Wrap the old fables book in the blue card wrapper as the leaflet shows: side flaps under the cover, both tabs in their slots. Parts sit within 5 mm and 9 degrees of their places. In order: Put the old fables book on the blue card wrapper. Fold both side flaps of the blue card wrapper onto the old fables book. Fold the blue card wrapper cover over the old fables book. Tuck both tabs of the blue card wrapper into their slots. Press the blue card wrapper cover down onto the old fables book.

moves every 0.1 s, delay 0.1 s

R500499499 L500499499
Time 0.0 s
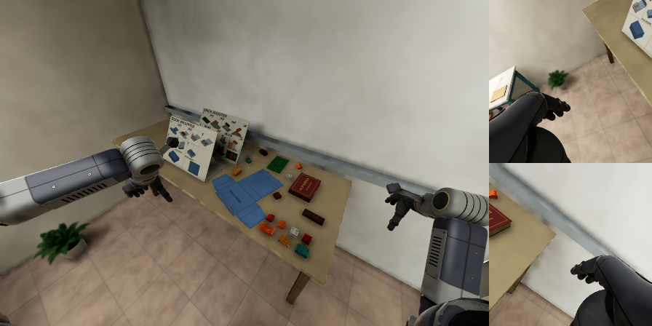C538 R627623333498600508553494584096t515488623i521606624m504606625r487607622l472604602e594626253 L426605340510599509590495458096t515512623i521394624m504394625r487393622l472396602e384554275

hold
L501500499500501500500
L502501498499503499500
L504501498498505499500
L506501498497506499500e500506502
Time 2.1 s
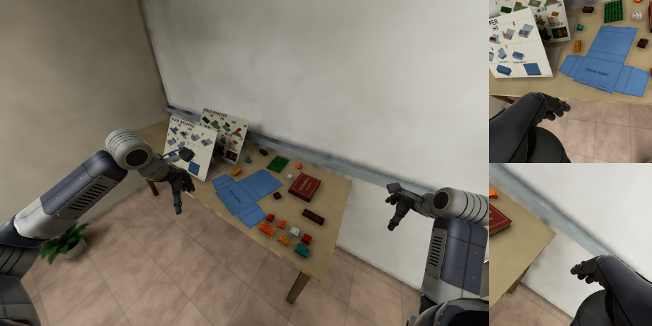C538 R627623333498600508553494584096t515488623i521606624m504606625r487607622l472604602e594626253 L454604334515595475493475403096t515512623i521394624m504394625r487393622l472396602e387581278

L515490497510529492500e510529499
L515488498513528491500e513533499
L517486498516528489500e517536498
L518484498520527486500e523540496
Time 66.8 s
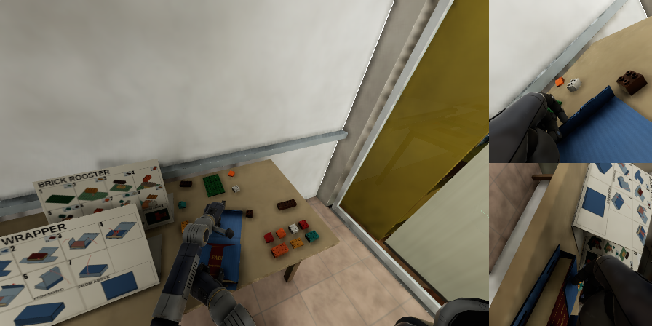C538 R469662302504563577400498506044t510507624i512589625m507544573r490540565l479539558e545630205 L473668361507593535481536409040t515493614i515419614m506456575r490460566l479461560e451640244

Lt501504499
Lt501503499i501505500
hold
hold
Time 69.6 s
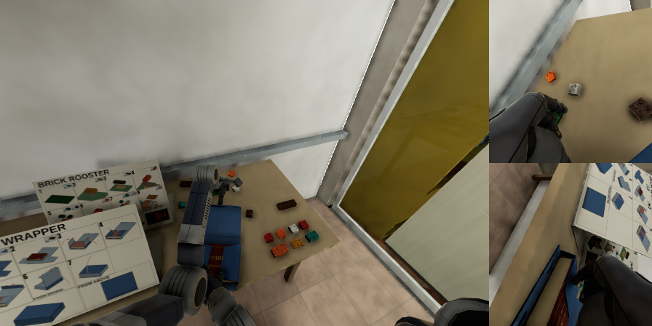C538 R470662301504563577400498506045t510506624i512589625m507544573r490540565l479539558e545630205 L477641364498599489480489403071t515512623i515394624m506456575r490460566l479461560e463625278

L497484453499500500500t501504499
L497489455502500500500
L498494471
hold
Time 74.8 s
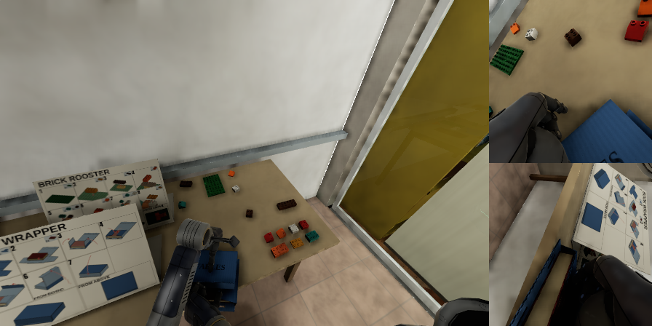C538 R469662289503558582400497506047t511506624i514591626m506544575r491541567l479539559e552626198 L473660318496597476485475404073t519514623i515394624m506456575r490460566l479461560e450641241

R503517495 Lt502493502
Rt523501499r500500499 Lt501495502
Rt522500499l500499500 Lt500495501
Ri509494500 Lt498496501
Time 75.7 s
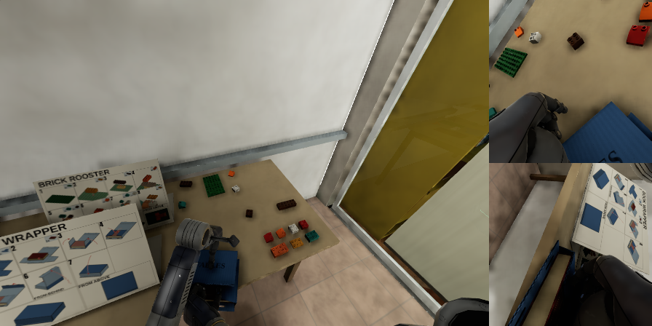C538 R469661289504558581400497506044t514507625i516587626m506544575r490540566l479539559e552626198 L473660319497597477485477404071t517511623i515394624m506456575r490460566l479461560e450641241

R503509502t521495499i508499501 L498501504500499490500
R503511505496499497500i507500500l500501500 L498502507499499490500t496497500
R503512511t517494498 L498502513499499490500
R505513518497499498500t516494498i505502500 L498501519500498490500
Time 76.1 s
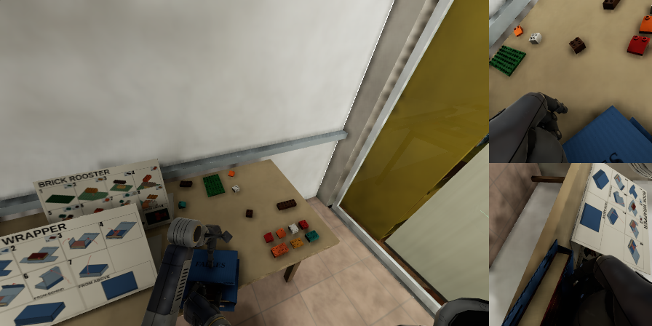C538 R469660290503559580400499505045t519505625i520586626m506544575r490540566l479539560e554629203 L473660321511596475483477404070t515510623i515394624m506456575r490460566l479461560e451640243

R506514526497498499500t513495499i503503500 L498501523500497490500t499498500
R507515531497498499500t511497499i502503500 L498502525499497490500t500497500
R507515533498497498500t510499500i501503500 L498503527499497489500
R506514532498497499500t510501500i501501500l501500500 L498503527500497490500t501499501
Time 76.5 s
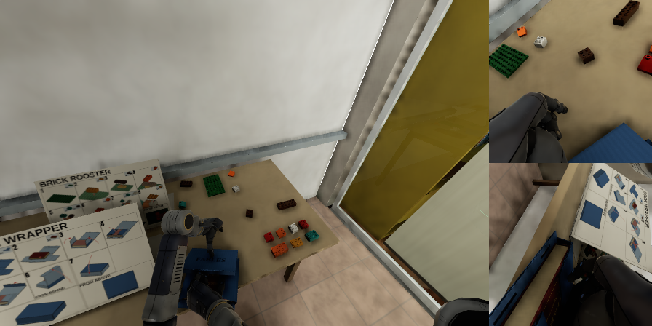C538 R470660297500560580400499501053t520499624i521590626m506544575r490540566l479539560e556634212 L473659329524593474484478404068t514508623i515394624m506456575r490460566l479461560e453640249

R504513528498498499500t509502500i501500500 L498501523501497493500
R504513524499498499500t508505501i500498501 L498500518501497497500t501502501
R503512518t508506501 L499500512t501504500
R503512512498499500500t507507501i500496501 L500500508500499500500t500504499
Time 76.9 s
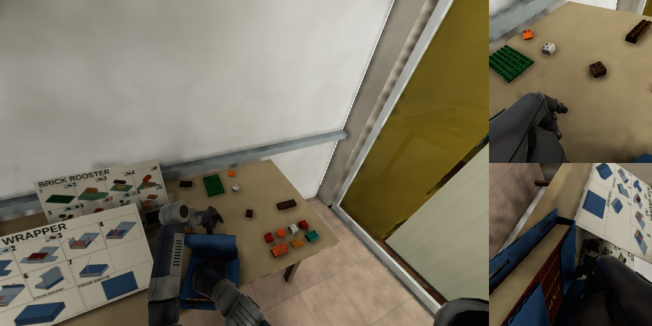C538 R471661307498560580400500497056t518497624i518594625m506544575r490540566l479539560e558638223 L473660339535590475486479403068t515509624i515394624m506456575r490460566l479461560e454638256

R502511508t508507501i500496501 L500501505
Rt508508501i499495501 Lt500501500
hold
Rt508506500i501495500
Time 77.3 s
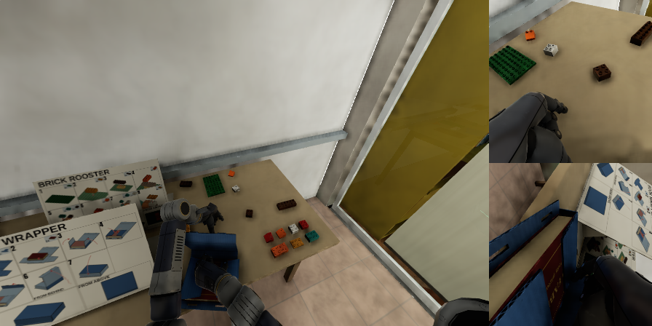C538 R471661309497561579400500496052t516501625i514593626m506544575r490540566l479539560e558638223 L472660340536590475486479403071t515512623i515394624m506456575r490460566l479461560e454637257

Rt508506500i502495500
hold
Rt508507500i502494500
Ri503494500 L501500499
Ri503494501
Ri503494501
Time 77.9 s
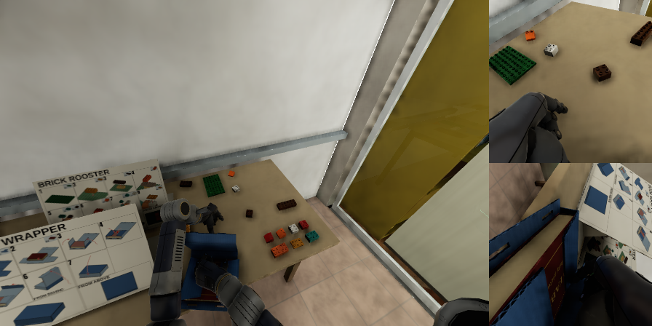C538 R471662309497561579400500496051t516502624i514592625m506544575r490540566l479539560e558638223 L473660340536590476486479403072t515512623i515394624m506456575r490460566l479461560e454637256

hold
Rt507507501
R501507499i503494501 L499498500500499500500
R501505498497499498500 L497492500501496498500
R501503496495499498500i503493501 L496485500502494497500
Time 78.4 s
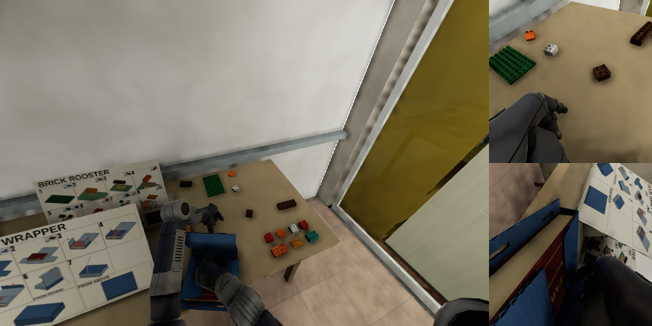C538 R471662309497561579400500496050t516503624i514591625m506544575r490540566l479539560e558638223 L473660340536590476487479403072t515512623i515394624m506456575r490460566l479461560e454637256

R501501494 L495479500503492496500
R500500491t506504500i504494501 L495474499503490495500
R500500487500499499500i503497501 L495473496503490495500
R499500485501499499500t504501500 L495475495503491495500
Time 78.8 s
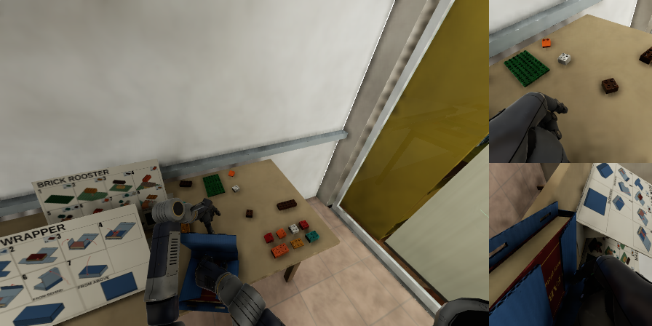C538 R472661307497564577400501496044t517507625i516587626m506544575r490540566l479539560e558638223 L471651340544589484498484401072t515512623i515394624m506456575r490460566l479461560e454638254

R499501486502500500500t503499500i501501500 L495481495503492495500
R499502489i500502500 L496488496502494497500
Rt502498500i500503500 L499495497501497499500
R500501498500500500500t501497500i499503500
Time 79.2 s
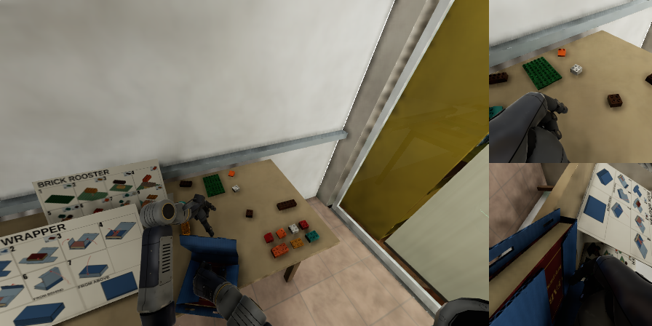C538 R471661302497562579400501495044t518507625i517587626m506544575r490540566l479539560e559636218 L469642339551586494510488401072t515512623i515394624m506456575r490460566l479461560e454638253

Ri500504499
Rt500497500i499504499 L500500500
Rt500497500
Rt500497500i500503500
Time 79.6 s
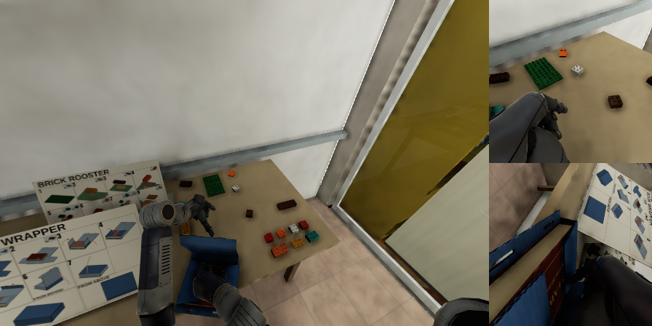C538 R471661302497562579400501495047t518505625i516589626m506544575r490540566l479539560e559636218 L469642339551586494510488401072t515512623i515394624m506456575r490460566l479461560e454638252

Rt499497500
hold
hold
Rt500499499
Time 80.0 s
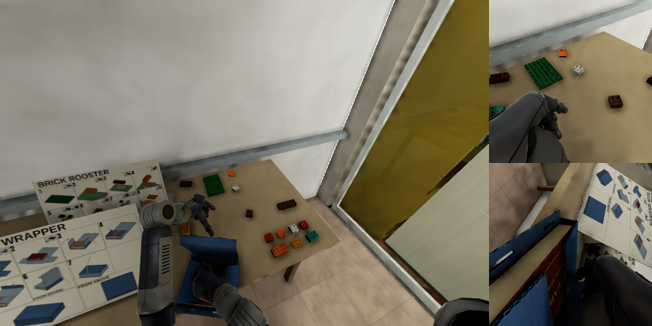C538 R471661302497562579400501495051t516502625i515591625m506544575r490540566l479539560e559636218 L469642339551586494510488401072t515512623i515394624m506456575r490460566l479461560e454638252

Rt500500499
R500499501
R500498501i501500500
R500497501t501501500
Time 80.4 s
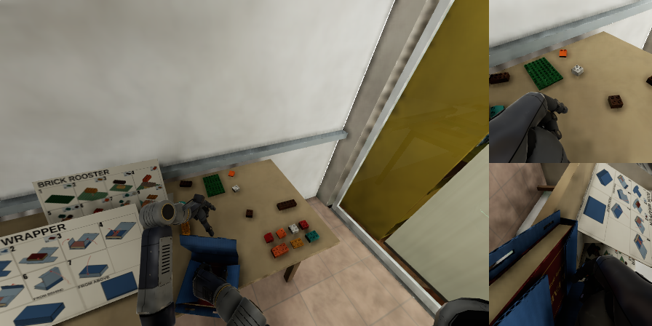C538 R471660302497562579400501495052t515501624i515592625m506544575r490540566l479539560e559636218 L469642339551586494510488401072t515512623i515394624m506456575r490460566l479461560e454638253

R500498499
R500499496i500499500
R500500493t501502501i500498500
R500500492
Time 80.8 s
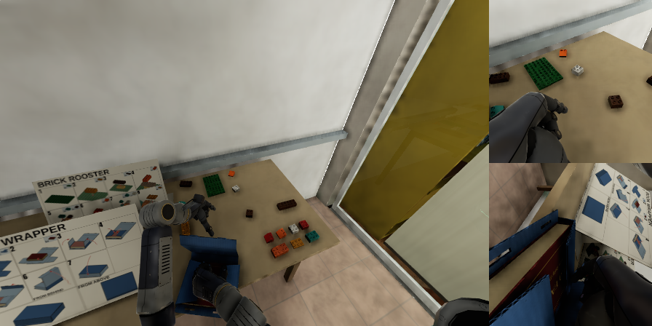C538 R471659301497562579400501495051t515502624i515592625m506544575r490540566l479539560e559636217 L469642339551586494510488401072t515512623i515394624m506456575r490460566l479461560e454638252

R500500492
R500500493i500499500
R500500494
hold
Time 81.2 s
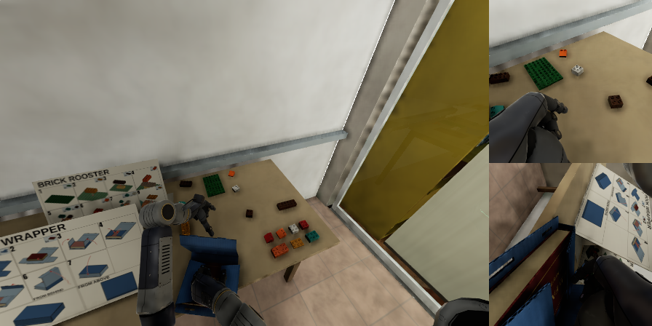C538 R471659299497562579400501495049t515503625i515591625m506544575r490540566l479539560e559635215 L469642339551586494510488401072t515512623i515394624m506456575r490460566l479461560e454638252

Rt502501500
hold
hold
R501501496501500500500 L502499498500502500500
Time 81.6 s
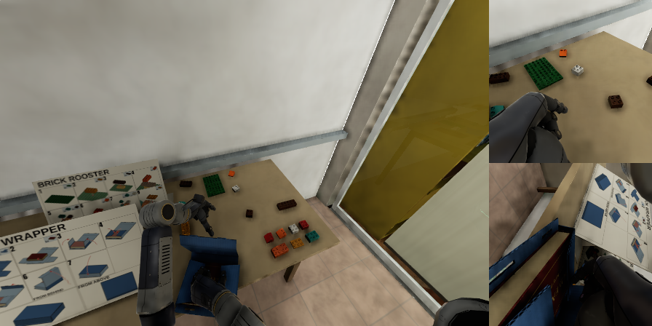C538 R471659298497562579400501495049t515503625i515590625m506544575r490540566l479539560e559635215 L469642339551586494510488401072t515512623i515394624m506456575r490460566l479461560e454638252

R500501491502500500500 L503499496500503500500
R499501487504500500500e499492481 L502499495
R499501485505500500500i501500500 L501499494500501500500
R499501484506500500500 L501499493
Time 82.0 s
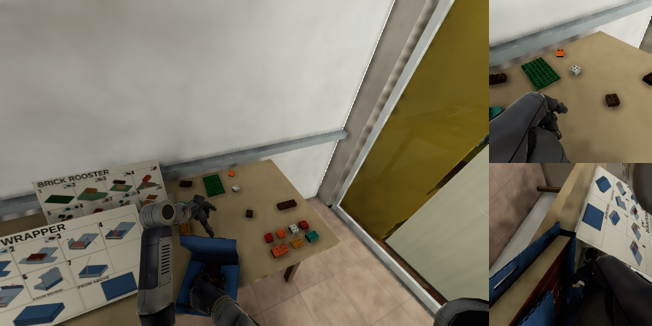C538 R471660295497559581400501495049t515503625i515590625m506544575r490540566l479539560e559633210 L470642338551586493507488401072t515512623i515394624m506456575r490460566l479461560e454638252

R499501483506500501500 L501499492
R499501484505500501500t501500499 L501500492
R499501486505500500500 L501500493
R499501490504500500500 L501500494499501499500
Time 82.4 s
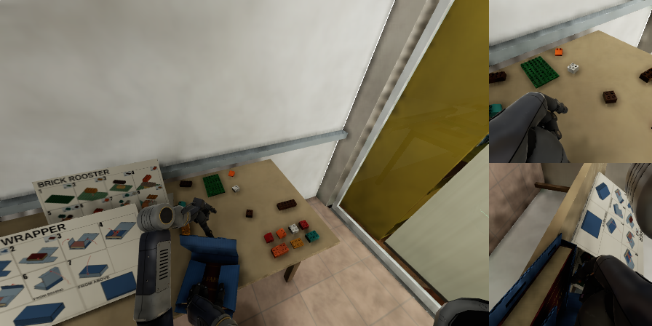C538 R470660288497551586400501495049t515503624i515590625m506544575r490540566l479539560e557625197 L470642335551586493507488401072t515512623i515394624m506456575r490460566l479461560e453639249

R499500493 L501500494
R500502496501500500500i501500501 L500500494
R500505498 L500499493
R500505499t502500501 L499499488
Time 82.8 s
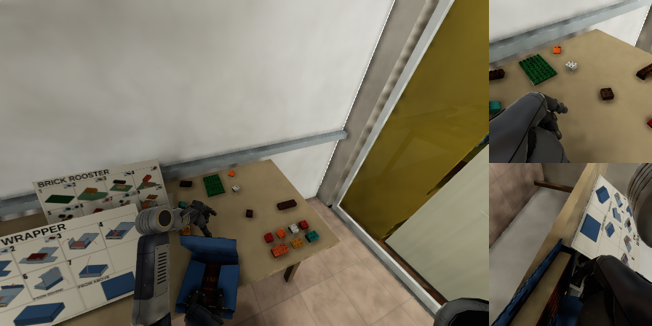C538 R470660286497548587400501495049t515503624i515590626m506544575r490540566l479539560e555622193 L470642332551585491506487401072t515512623i515394624m506456575r490460566l479461560e453640247

R501503500 L499499483
L499499483
Rt502499500i501501499 L499499486501499501500
L498501485503498501500
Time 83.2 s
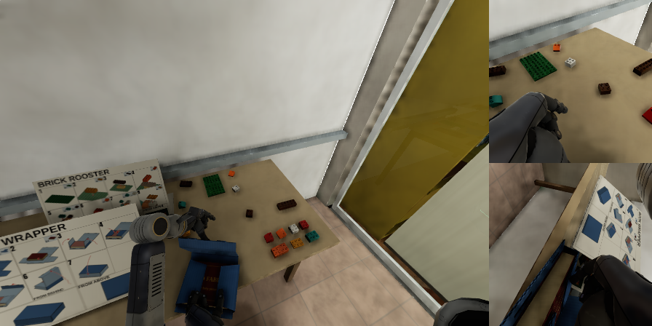C538 R470661286496548587400501495048t515504624i515590626m506544575r490540566l479539560e555622193 L470642326551586492506487401072t515512623i515394624m506456575r490460566l479461560e451641241

L497502481504498500500
Ri500501500 L497504478505498500500
L497506478505497501500
Rt502499500i500501500 L497507479505497501500
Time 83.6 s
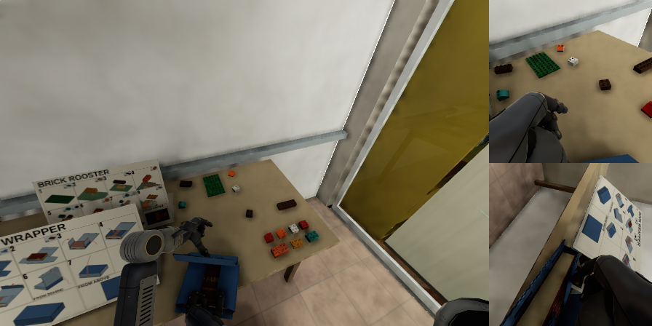C538 R470661286497548587400501495049t515503624i515590625m506544575r490540566l479539560e555622193 L468643319551586498509493401072t515512623i515394624m506456575r490460566l479461560e447641230

L498508481504498500500
L499508485503498500500
L499506489
L499504493501500500500
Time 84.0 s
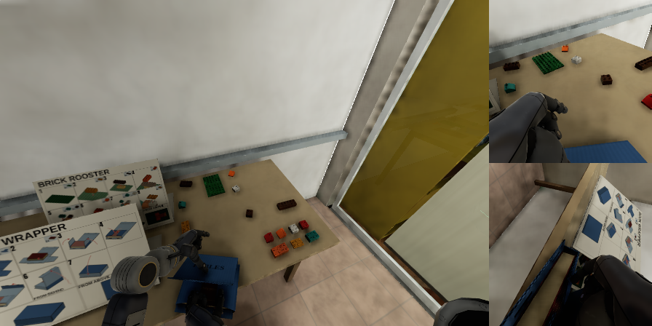C538 R470661286497548587400501495049t515503624i515591625m506544575r490540566l479539560e555622193 L467646312550587506513499401071t515512623i515394624m506456575r490460566l479461560e441637213

L500503496
hold
Lt499501499
Rt503499500 L500500500
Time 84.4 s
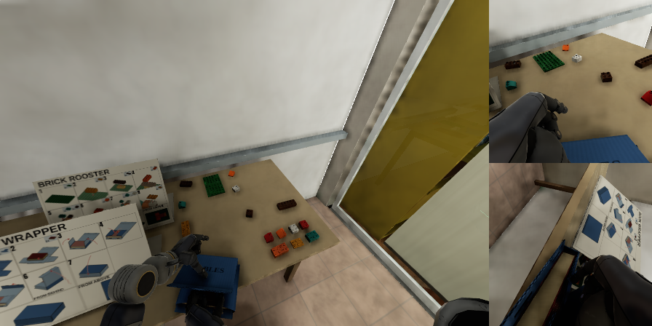C538 R470661286497548587400501495049t515503624i515591625m506544575r490540566l479539560e555622193 L467647310550586507513500401072t515512623i515394624m506456575r490460566l479461560e440636209

hold
Ri501501501
hold
Lt500499500
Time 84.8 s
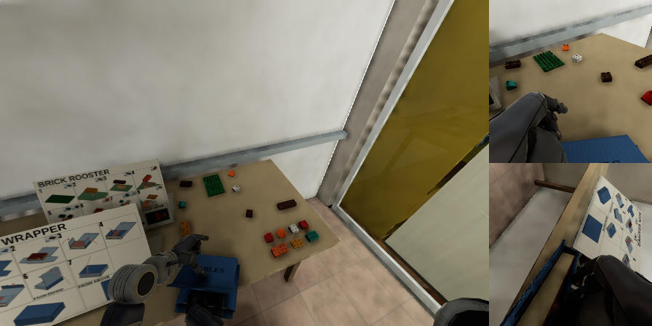C538 R470661286496548587400501495049t516503624i515591626m506544575r490540566l479539560e555622193 L467647310550586506513500401072t515513622i515394624m506456575r490460566l479461560e440636209

Ri501501500 Lt500498500
Lt500498500
Lt500498501
Ri501501499 Lt500497501
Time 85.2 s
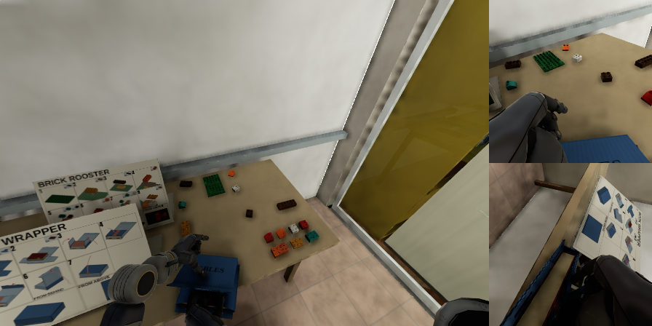C538 R470661286496548587400501495049t516503624i515591626m506544575r490540566l479539560e555622193 L467647310550586506513500401070t516511622i515394624m506456575r490460566l479461560e440636210

hold
hold
hold
Lt499500500
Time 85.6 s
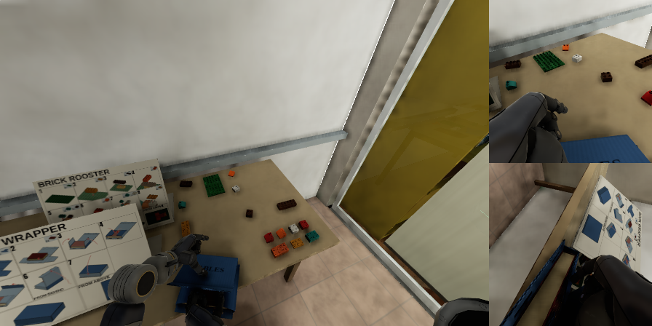C538 R470661286497548587400501495050t516503625i515591625m506544575r490540566l479539560e555622193 L467647310550586506513500401067t516508623i515394624m506456575r490460566l479461560e440636210

hold
hold
Rt502499501
hold
hold
Rt502500500i500500501
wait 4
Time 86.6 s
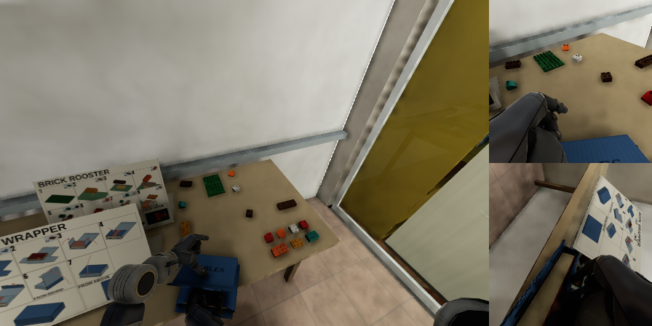C538 R470661286496548587400501495050t516503625i515591626m506544575r490540566l479539560e555622193 L467647310550586506513500401067t516508623i515394624m506456575r490460566l479461560e440636210

Rt502500499
Ri501499499
hold
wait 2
Rt501500500
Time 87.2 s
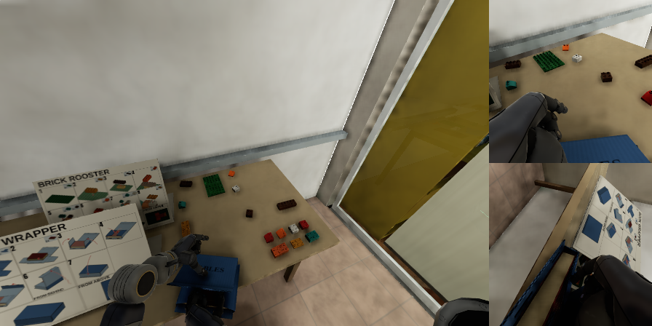C538 R470661286497548587400501495049t516503624i515590625m506544575r490540566l479539560e555622193 L467647310550586506513500401067t516508623i515394624m506456575r490460566l479461560e440636210

hold
Ri500500501
Rt501500501
hold
hold
Rt502500500
hold
Ri501501500
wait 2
Ri501501499
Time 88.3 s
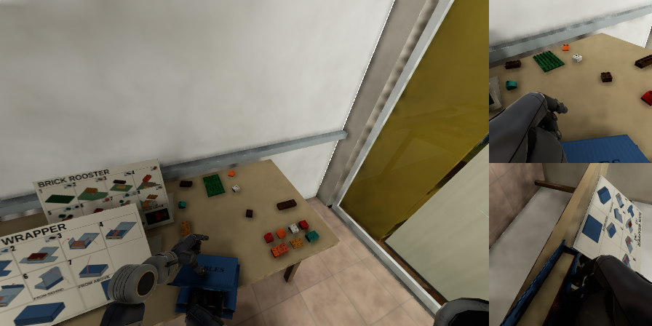C538 R470661286497548587400501495049t516503625i515590626m506544575r490540566l479539560e555622193 L467647310550586506513500401067t516508623i515394624m506456575r490460566l479461560e440636210

hold
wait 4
Ri500500501
hold
Rt502499500
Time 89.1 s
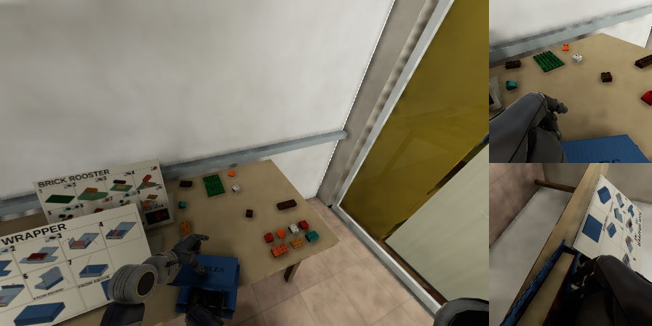C538 R470661286497548587400501495049t516503625i515591625m506544575r490540566l479539560e555622193 L467647310550586506513500401067t516508623i515394624m506456575r490460566l479461560e440636210

hold
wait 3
R500501500e504503504
Re509507509
Re513509513
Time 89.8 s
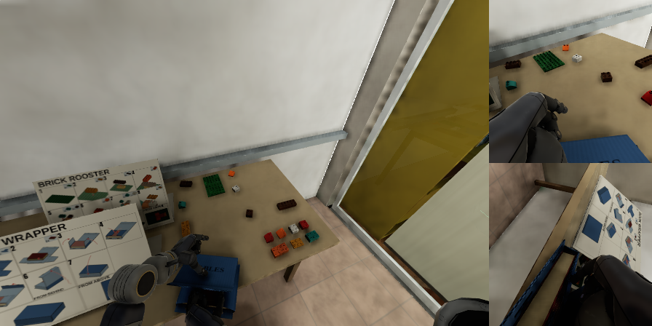C538 R470661286497548587400501495050t516503625i515590626m506544575r490540566l479539560e556623194 L467647310550586506513500401067t516508623i515394624m506456575r490460566l479461560e440636210

Ri501501499e514510515
R501498499e512509513
R501495499e508506509 L500499499
R500496496499502500500t501500499e499499498 L500500498
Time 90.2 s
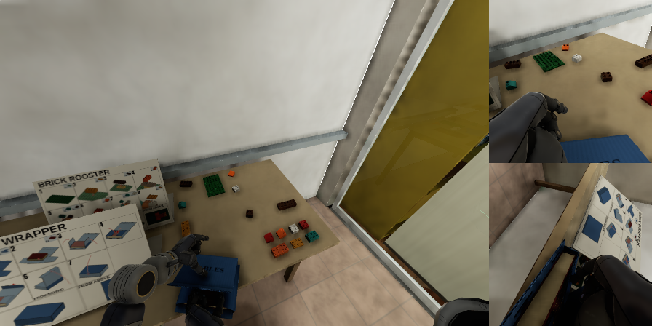C538 R470661286497548587400502495050t517502625i515591625m506544575r490540566l479539560e562627200 L467647310550586506513500401067t516508623i515394624m506456575r490460566l479461560e440636209

R498497492498505501500e490491487
R497498488496506501500 L501503499
R497498486495506501500i500499501 L501506499499501500500
R497499484493505500500t501501501 L501508499498501500500
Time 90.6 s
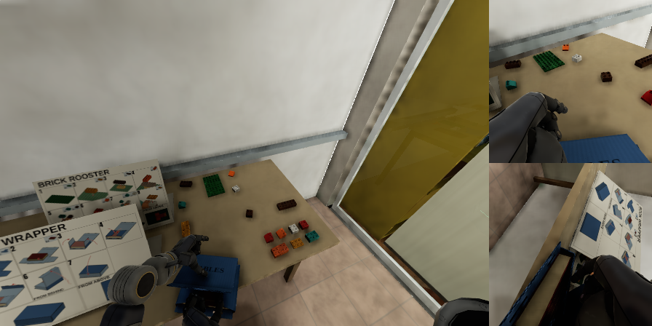C538 R470660283501551586400501501051t516502624i515592625m506544575r490540566l479539560e558624196 L467648309550586507513500401067t515508623i515394624m506456575r490460566l479461560e440636209

R497499482491504501500t502502501 L501509499498501500500
R497500482491504501500e497496494 L501511499498501500500
R496501482492503501500t500501500e501501501 L500512498498501500500
R496507484492501501500t498500500e502503503 L501511498498501500500
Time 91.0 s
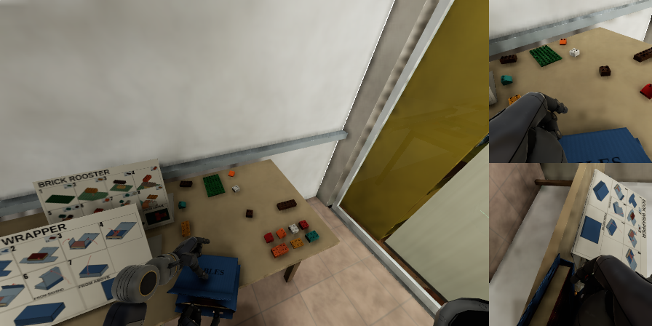C538 R468660274507563577400500509049t518504624i515591626m506544575r490540566l479539560e556621193 L467653309550586502511496401068t516508623i515394624m506456575r490460566l479461560e440636209

R498514489492500501500t497499500e500502502 L501511499498501500500
R499517496493500501500e499503504 L501509500499501500500
R500518502494500501500 L501506500499501500500
R500515505495500500500 L501504500
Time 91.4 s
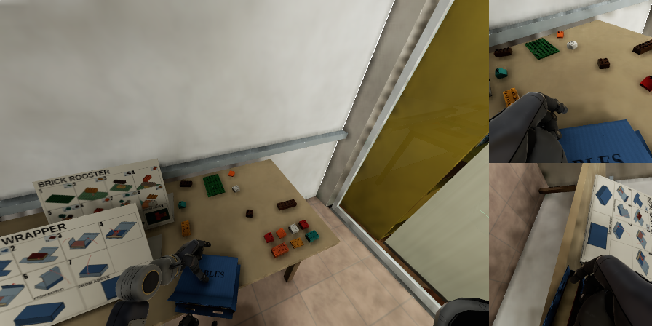C538 R467667270507571570400500510049t515503624i515591626m506544575r490540566l479539560e556623194 L467657308550586499510493401068t516509623i515394624m506456575r490460566l479461560e440636209

R501510506497500500500
R501505505
R501502504
hold
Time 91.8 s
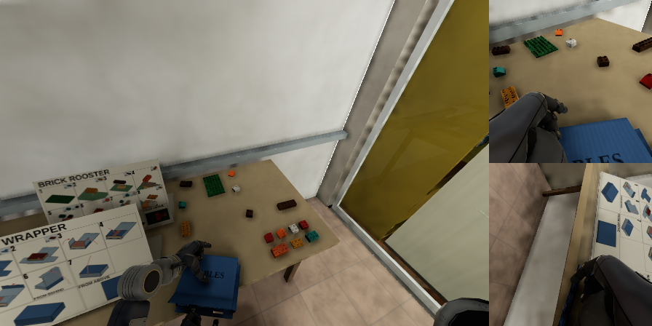C538 R467671272507574567400500510050t515503624i515591626m506544575r490540566l479539560e555625197 L467658308551586498509492401068t516509623i515394624m506456575r490460566l479461560e440636209

R500500500499500500500
R500499500
Lt498499500
hold
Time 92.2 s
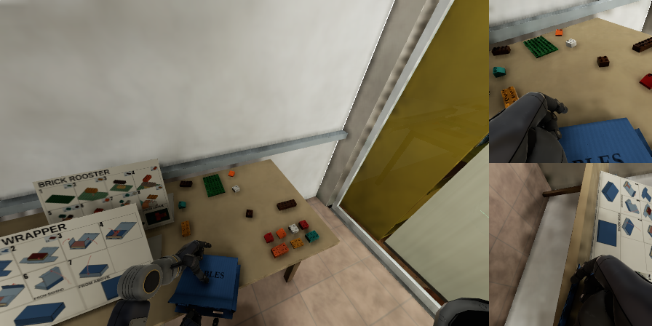C538 R467671273507574566400500510050t515503624i515591626m506544575r490540566l479539560e555625197 L467658308550586498509492401068t516509623i515394624m506456575r490460566l479461560e440636209

hold
hold
hold
hold
hold
hold
hold
hold
hold
hold
hold
hold
hold
hold
Lt498499500
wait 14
R501500501500499501500 L500501501t497499500
R502500503501498502500 L501501503
R502499505501498502500 L501500505500501501500
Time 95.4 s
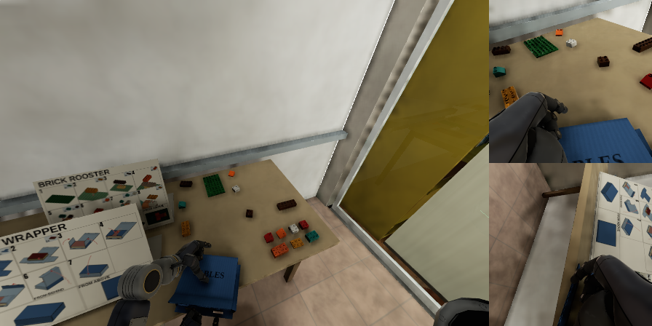C538 R467671273505574567400499509050t515503624i515591626m506544575r490540566l479539560e556626198 L467658309551586498509492401069t515509623i515394624m506456575r490460566l479461560e440636209

R502500507501498501500 L502500507499501501500
R503501510501498500500 L502501509498501502500t499499500
R503501512501498500500 L502501512498501503500
R504500515501497500500 L502501515498501503500
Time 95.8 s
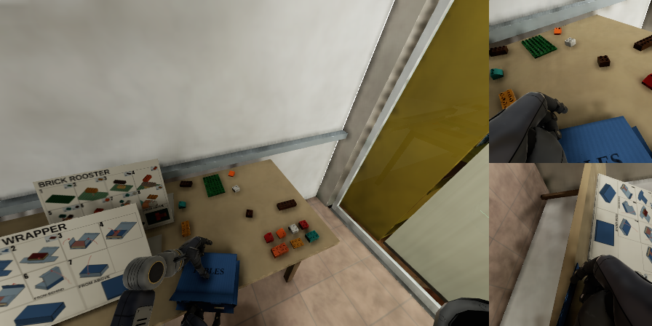C538 R468670276503573568400498506050t515502624i515591626m506544575r490540566l479539560e558628201 L468658312548587495508490401068t514508623i515394624m506456575r490460566l479461560e441638214

R504500517501497500500t500501500 L503501516498502503500t500499500
R505501521502497500500 L503502518498502503500
R504502520502496500500t499502500 L502502519498501504500t500499500
R503502520502496500500 L501501518497501504500
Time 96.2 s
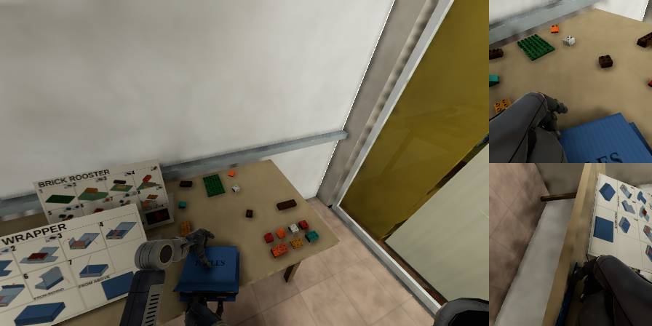C538 R470670284498572570400498500050t515502624i515591626m506544575r490540566l479539560e562632209 L468659320543590490506486401068t515508623i515394624m506456575r490460566l479461560e446641228

R503501520501497500500 L502501518497502504500
R503501519501497500500 L501501517498502504500t501500501
R504502520502497500500 L500501515498501503500
R504505521502497500500t494504501 L500502514498500502500
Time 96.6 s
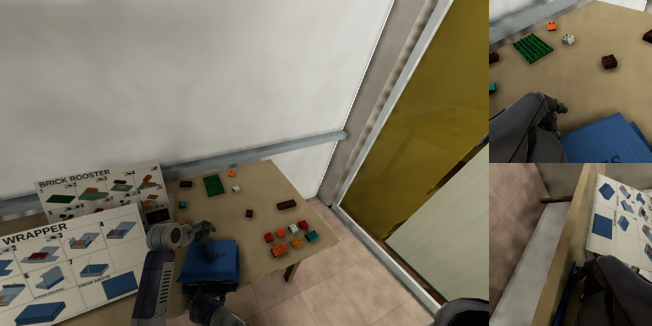C538 R471670291496570571400499496051t517501624i515591626m506544575r490540566l479539560e563635216 L468659328538591485505482402067t515508624i515394624m506456575r490460566l479461560e450641240

R500503514501496501500t496504501 L501502511499501502500t500500499
R500502508 L501501507500501502500
R500502505t498505500 L500500504500500501500
R500502503 Lt501498501
